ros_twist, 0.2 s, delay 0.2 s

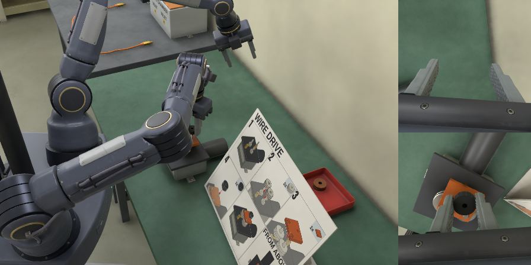R 399 232 137, -1 0 -100, 84 -54 -1, 28. L 546 442 256, 32 16 -93, 93 12 34, 70. Base. Camera 461 -808 1023, -3 76 -65, 100 4 0

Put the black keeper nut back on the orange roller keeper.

right_twist: {linear: {x: 0.001, y: -0.003, z: -0.016}, angular: {x: 0.00, y: 0.00, z: 0.00}}
right_gripper: {position: 0.000}
left_twist: {linear: {x: 0.000, y: 0.000, z: 0.000}, angular: {x: 0.00, y: 0.00, z: 0.00}}
left_gripper: {position: 0.070}
cmd_vel: {linear: {x: 0.000, y: 0.000}, angular: {z: 0.00}}
